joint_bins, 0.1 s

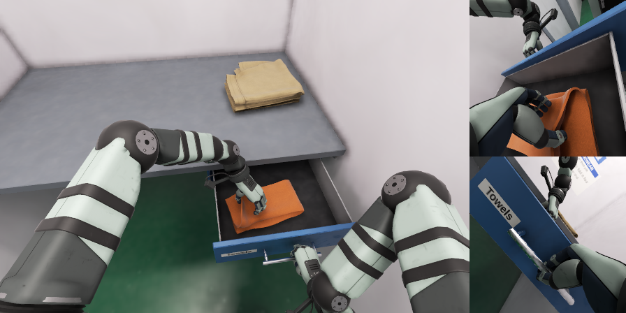R joints 88 14 26 135 50 103 12, 356 -138 712, 41 10 -91, 88 22 42, 0, tips 13 34 105, 17 42 105, 5 39 101, -11 41 102. L joints 101 1 30 67 -3 -48 -105, 492 1 729, -2 7 -100, 44 90 5, 47, tips 12 -9 104, 18 -69 104, 3 -68 105, -11 -66 103. Torso joints 644. Base. Head 6 49. Camera 134 6 1374, 65 7 -75, 10 -100 0

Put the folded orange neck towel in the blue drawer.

128 128 128 128 128 128 128 0 128 128 128 128 128 128 128 128 128 128 128 128 128 128 128 129 128 128 128 150 128 128 128 128 128 128 128 128 128 128 128 128 128 128 128 128 128 128
